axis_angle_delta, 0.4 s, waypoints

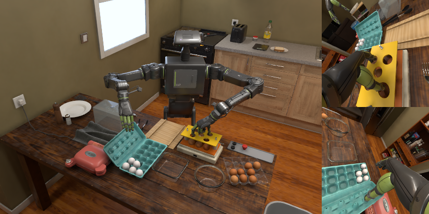R 523 -351 1055, 0 1 -100, 96 30 0, 96, tips 15 -12 123, 21 106 124, 4 106 125, -13 107 122, -28 104 102. L 430 91 914, 4 -3 -100, -10 99 -4, 86, tips 15 4 124, 23 -97 125, 7 -97 125, -10 -41 65, -21 -39 59. Base. Camera 1746 -165 1910, -86 0 -52, -1 100 1

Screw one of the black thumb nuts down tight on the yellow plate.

right position: 0.0 0.0 0.0
left position: 0.0 0.1 2.8; gripper: 8.6; thumb: 0.0 0.0 0.0; index: 0.0 0.1 0.0; middle: 0.0 0.0 0.0; ring: 0.0 0.0 0.1; little: 0.0 0.0 0.1
base: 0.0 0.0 0.0
